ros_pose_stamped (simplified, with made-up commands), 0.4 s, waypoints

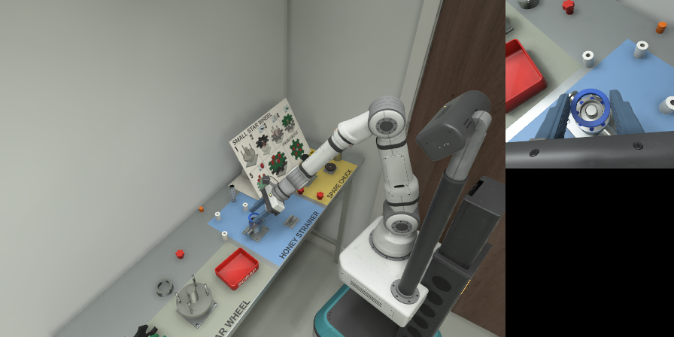R 454 339 948, 38 65 -66, 87 -50 0, 46. Base. Camera -219 884 1912, 59 -49 -65, -67 -74 -6
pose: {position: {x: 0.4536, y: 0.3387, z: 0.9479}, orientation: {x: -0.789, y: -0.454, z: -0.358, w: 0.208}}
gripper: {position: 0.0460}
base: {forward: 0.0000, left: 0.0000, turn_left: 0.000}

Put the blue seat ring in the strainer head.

pose: {position: {x: 0.4534, y: 0.3383, z: 0.9306}, orientation: {x: -0.789, y: -0.455, z: -0.358, w: 0.208}}
gripper: {position: 0.0410}
